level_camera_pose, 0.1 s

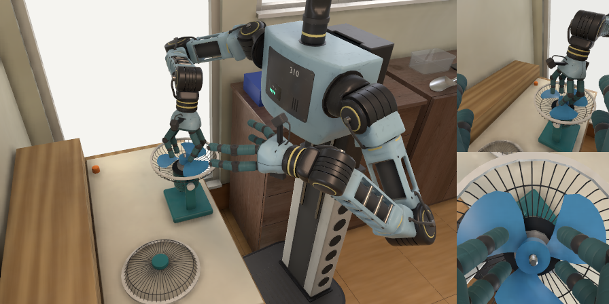R -118 660 890, -8 97 -23, -95 -1 30, 41, tips 18 -29 131, 19 29 131, -19 29 131, -19 -29 131. L 23 458 660, -77 15 62, 63 4 77, 112, tips 19 66 131, 19 -66 131, -19 -66 131, -19 66 131. Base. Camera 883, 1 59 81, 100 -2 0
R471665472492597477405499530041t500500500i500500500m500500500r500500500 L506615415423515562563504577112t500500500i500500500m500500500r500500500 B500500500

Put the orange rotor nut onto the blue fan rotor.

R467657476492598480402496519032t500505500i500495500m500495500r500505500
